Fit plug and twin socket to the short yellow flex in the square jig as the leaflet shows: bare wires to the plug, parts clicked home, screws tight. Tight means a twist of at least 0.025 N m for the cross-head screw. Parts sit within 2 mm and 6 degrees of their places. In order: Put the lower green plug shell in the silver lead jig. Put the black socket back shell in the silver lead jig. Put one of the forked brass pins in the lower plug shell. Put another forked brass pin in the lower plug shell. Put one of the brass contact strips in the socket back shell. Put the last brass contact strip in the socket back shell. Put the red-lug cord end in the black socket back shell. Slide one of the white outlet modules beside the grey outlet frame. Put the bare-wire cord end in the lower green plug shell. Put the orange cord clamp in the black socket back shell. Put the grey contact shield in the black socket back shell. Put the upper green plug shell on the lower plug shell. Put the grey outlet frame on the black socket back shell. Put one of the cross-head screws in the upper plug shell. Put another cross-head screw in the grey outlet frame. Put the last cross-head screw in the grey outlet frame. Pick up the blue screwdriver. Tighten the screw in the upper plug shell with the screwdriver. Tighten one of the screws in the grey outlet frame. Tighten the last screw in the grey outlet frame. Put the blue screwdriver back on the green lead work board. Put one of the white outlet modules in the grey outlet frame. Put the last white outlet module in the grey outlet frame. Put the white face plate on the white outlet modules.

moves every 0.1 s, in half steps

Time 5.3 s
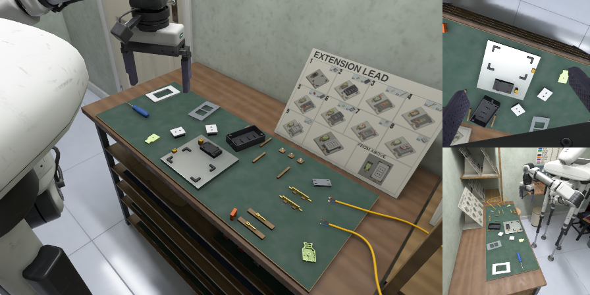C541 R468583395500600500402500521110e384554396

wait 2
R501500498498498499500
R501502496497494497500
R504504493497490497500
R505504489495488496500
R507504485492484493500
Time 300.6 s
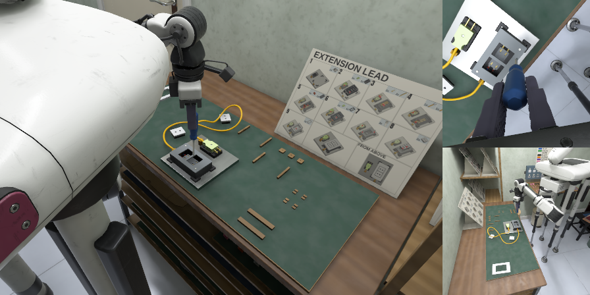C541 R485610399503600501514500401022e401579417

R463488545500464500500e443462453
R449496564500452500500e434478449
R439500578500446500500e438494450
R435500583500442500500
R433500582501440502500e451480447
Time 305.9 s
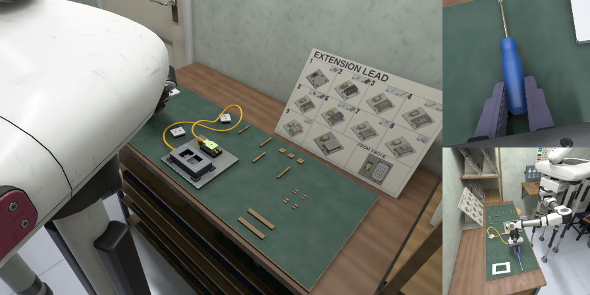C541 R433657476456582538565500576020e386582408

hold
hold
hold
hold
hold
hold
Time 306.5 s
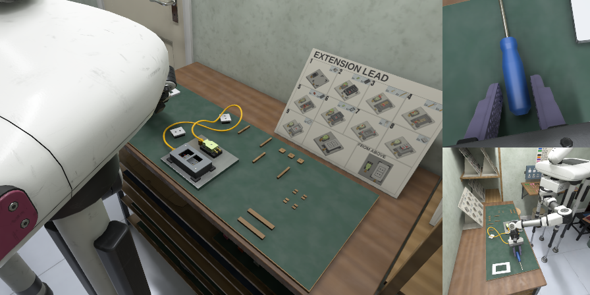C541 R433657476456582538565500576033e386582408

R500482500
R500464500
R500444500
R500434500
R500428500
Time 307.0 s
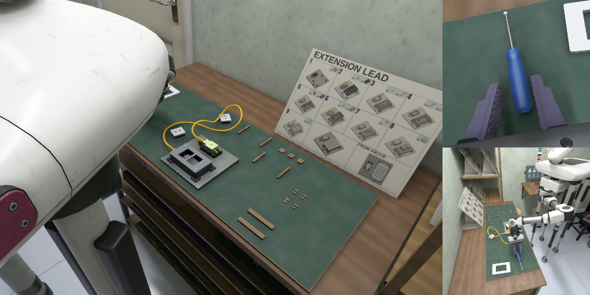C541 R433647476457582538565499576033e385577406

R502430499499500502512e503458489
R511440497498498501500
R522452496498492499500
R531470493496470493500
R544486486493446488500
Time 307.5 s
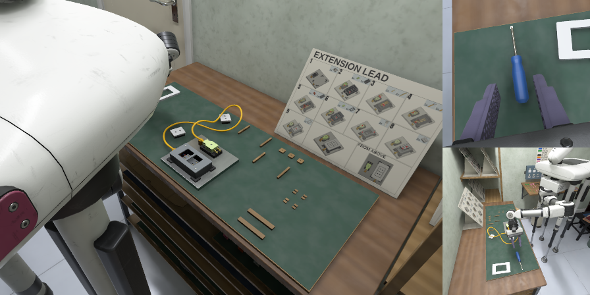C541 R437633475455583532558500582045e389570407

R566498482493424483500e572514558
R586502478495412482500e589496557
R599502476498408479500e585500549
R603500477503406478500e567524541
R603502479505406476500
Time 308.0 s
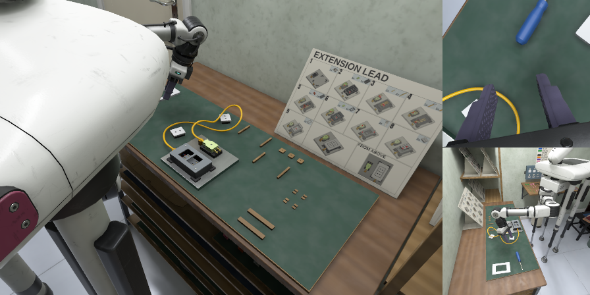C541 R458633469461592495486499599045e408573420

R604504481509406478500
R605504484513408479500e536520519
R605502486516408482500e526506510
R603502490519406485500e523500507
R601502491522406488500e523498507
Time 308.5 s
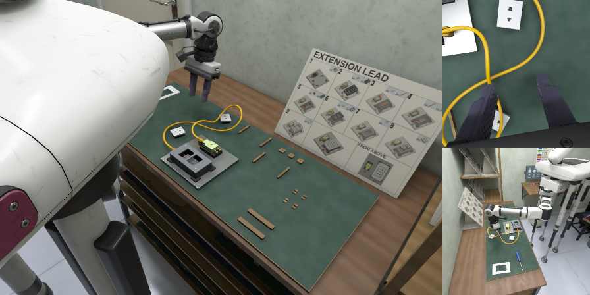C541 R485633465489598484417500555045e417578424

R598502492524410491500e527492506
R590502494523414494500e532486506
R566502495520428498500e527482502
R542504498517442499500e517480499
R529510501511464499500
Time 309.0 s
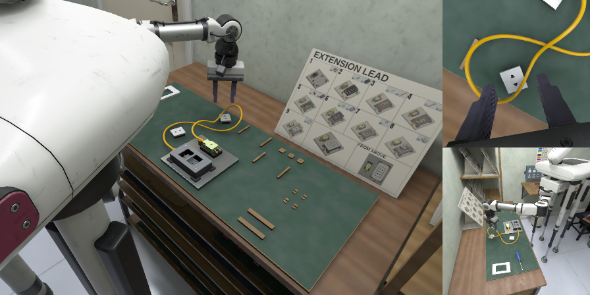C541 R505634463500600498401500489045e424574425

R525516499504482499500
R517526499
R509526499
R502518499
hold
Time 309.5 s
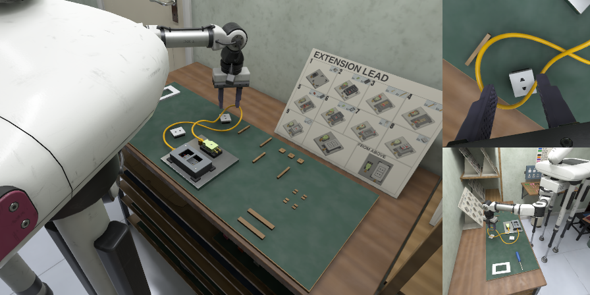C541 R509639463500600500402500481045e427576426

hold
hold
R498514501
R498530501
R498546501
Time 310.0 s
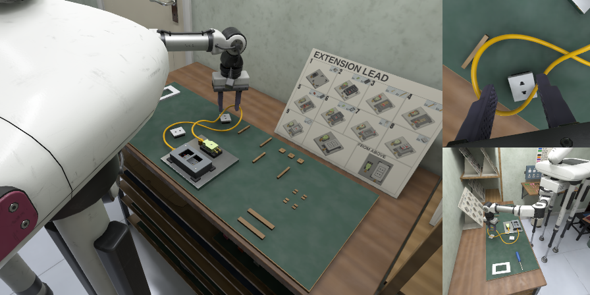C541 R509643463500600500402500482045e427578427

R498554501e497520503
R496558501
R496554501502498501500
R496542507
R497526516
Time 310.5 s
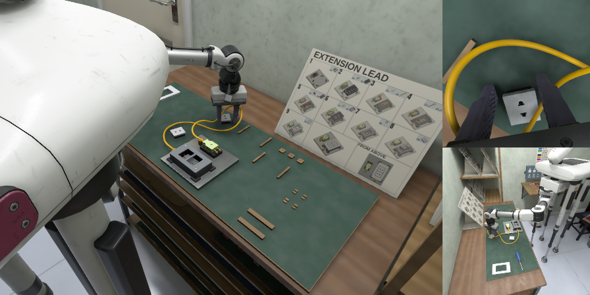C541 R508656464500600500402500480045e426584428

R496512526
R496504528
R494496525500500500497
R497490518500500500496
R499492510500500500509
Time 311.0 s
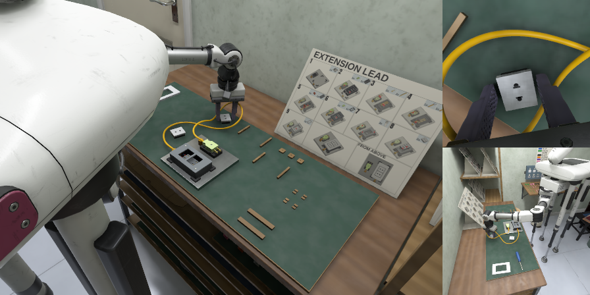C541 R507656470500600500402500481041e428586428

hold
hold
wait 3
R500500500500500500490
R500500500500500500490
R500500500500500500490
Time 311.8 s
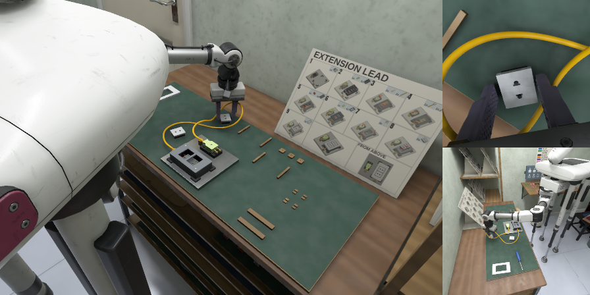C541 R507656470500600500402500481040e428586428

hold
R500500500500500500464
hold
hold
hold
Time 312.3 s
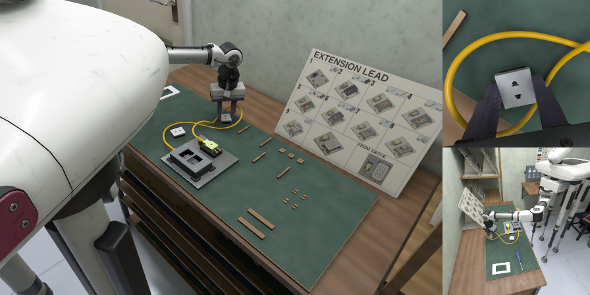C541 R507656470500600500402500481035e428586428

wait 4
R501500490
R502500480e494492498
R505498470e494490498
R508498467e493488496
R507500471e494496498
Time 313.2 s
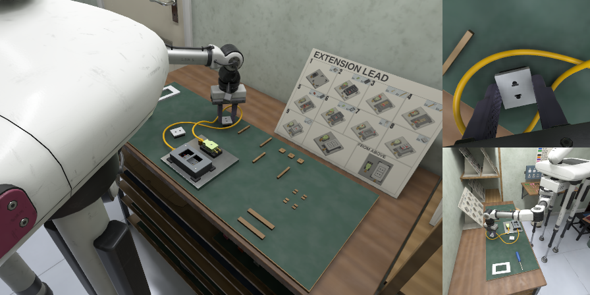C541 R508655465500600500402500481035e427584428

R503500478e494498498
R502498488
hold
hold
hold
hold
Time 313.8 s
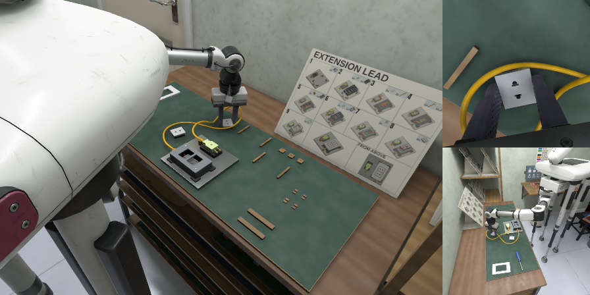C541 R508655462500600500402500481035e426584428

R498488506
R498474512
R498456512
R498444506
R499434502e499462491
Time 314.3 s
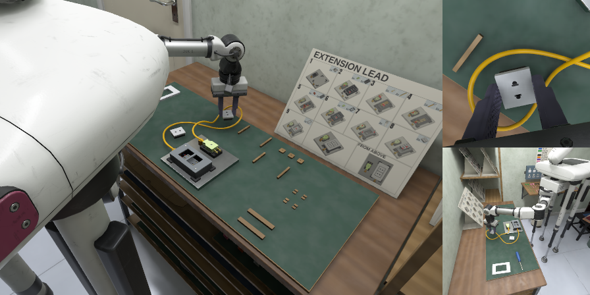C541 R508645464500600500402500481035e426581427

R500432500
R498434493
R493440481500504500500
R481456452500522500500
R470474422500540500500e448478480
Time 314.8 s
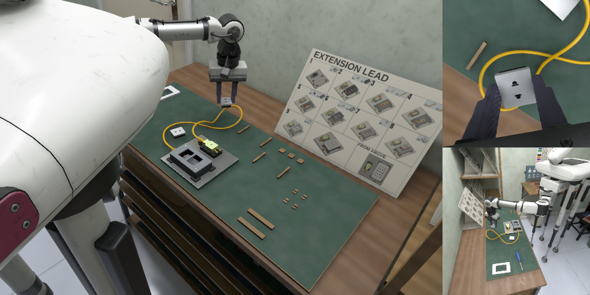C541 R505631457500600501400500490035e423573424

R460490398498552501500e434484476
R456498384498556501500e433490473
R454502377498558501500e433500473
R454502377498558501500e437506474
R455502382498556501500e445506475
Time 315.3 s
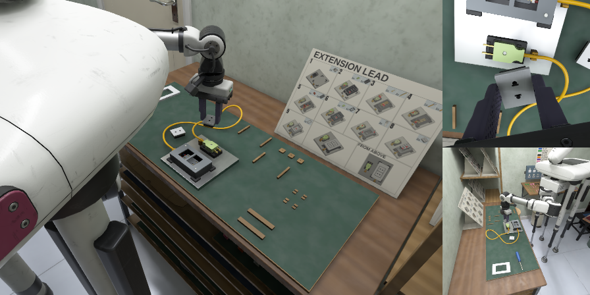C541 R494630427500600501408500539035e406571418

R459502389498554501500e451506477
R465504408498548501500e462510482
R472508427498542501500e472514489
R480520448498528501500e483514495
R486532464498514499500
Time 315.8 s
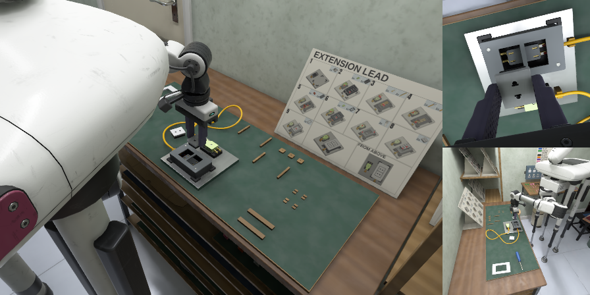C541 R487633408500600501427499568035e397573414

R492546479
R497552491
R501544498
R500532500
R500516500
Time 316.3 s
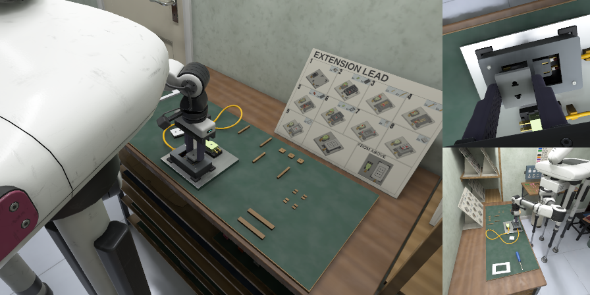C541 R486643406500600500427500569035e396578415

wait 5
R502500501
hold
hold
hold
R496504499
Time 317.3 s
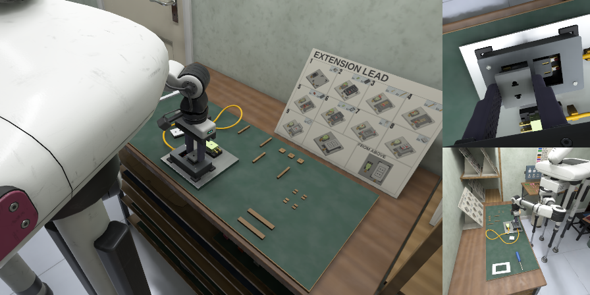C541 R486643406500600500427500569035e396579415

R494510500
R496512501
R500512500
R500508500
hold
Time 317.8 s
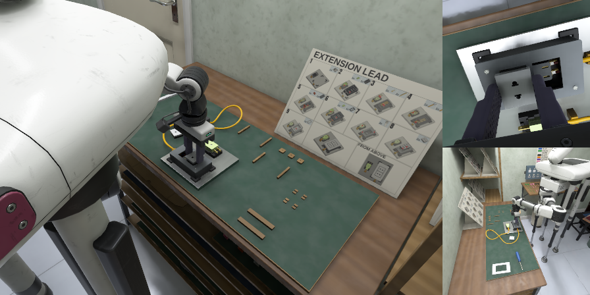C541 R485645406500600501427500569035e396580415

R500508500
hold
hold
R500504500
R498502499
R501500498
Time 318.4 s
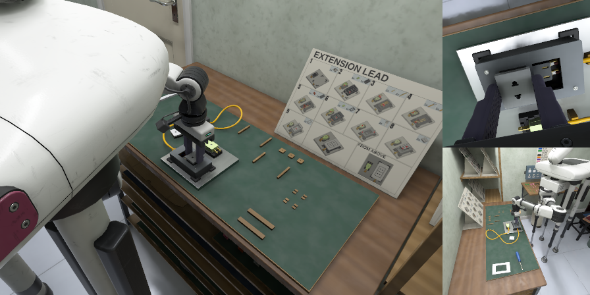C541 R485645406500600500427500569035e396580415

R502500499
R504500501
hold
R501500502
hold
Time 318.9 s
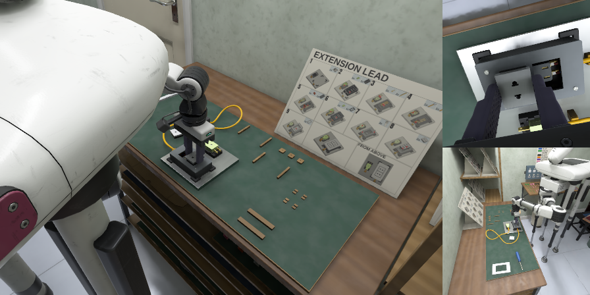C541 R485645406500600500427500569035e396580415

R499500502e497494497
hold
R500500500
R501500498
R501504498
R502506501
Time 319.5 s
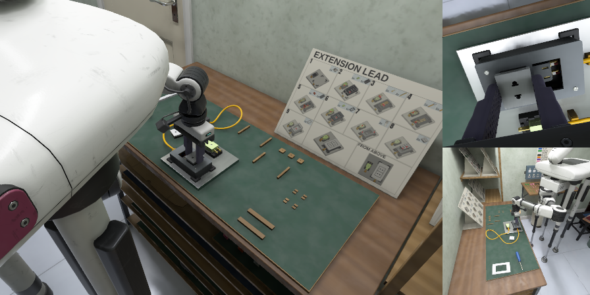C541 R485645406500600500427500569035e396579415

hold
hold
hold
R500508500
R500516500
R500518500
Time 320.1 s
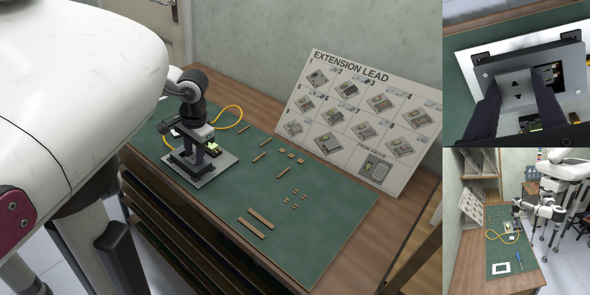C541 R485647406500600500427500569035e396580415

R502520501
hold
hold
R502512501
R502506501
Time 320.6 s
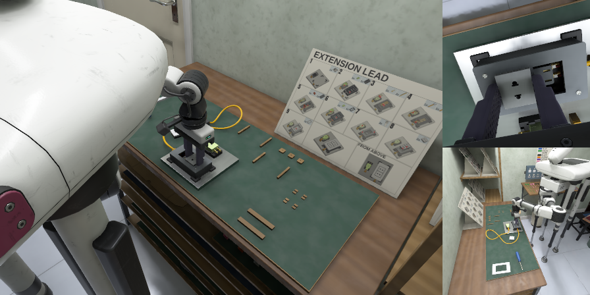C541 R485647406500600500427500569035e396580415

R502500501
R502496501
hold
hold
R502496501500500500510
R502496501500500500509
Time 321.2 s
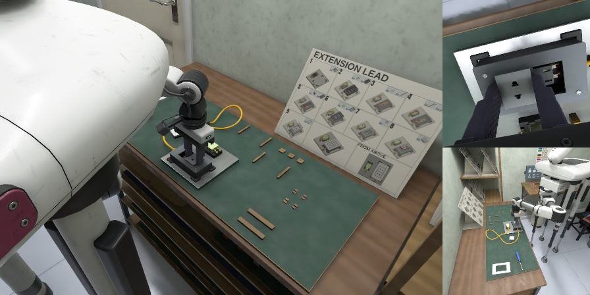C541 R485647406500600500427500569038e396580415

hold
R500498500
hold
hold
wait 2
R500482500
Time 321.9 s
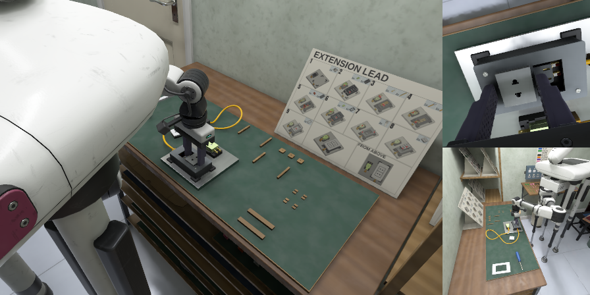C541 R485647406500600500427500569044e396580415

R499466502500500500512
R495456509
R492460520500494500500e488478486
R485472535500472500500e482480482
R479486548500448500500e481482480
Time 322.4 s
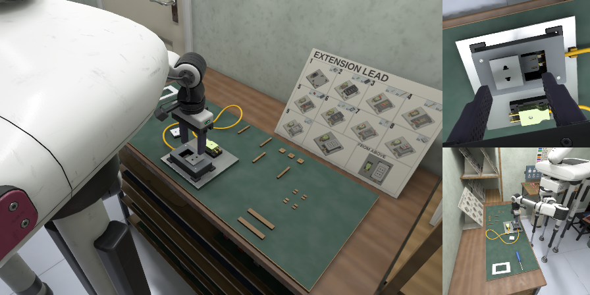C541 R484638410500600500422500563056e394576412

R470496572500426500500e475488478
R461500593500412500500e474486475
R455500606502404501500e477488478
R455500606502404501500e484486483
R461500595502410501500
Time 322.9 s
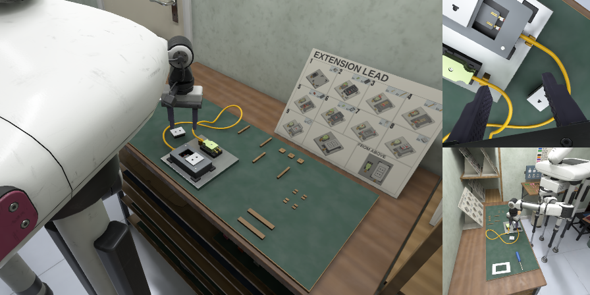C541 R474637433500600500400500491056e388572407

R466504577502422501500
R477508554502444501500
R486514533502466501500
R492530520502484501500
R493546515e500516506
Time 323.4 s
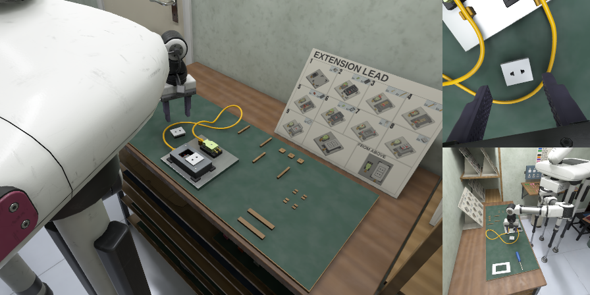C541 R468640447500600500414500449056e388573407

R497546510e500516506
R499534504e499512504
R500518500
hold
hold
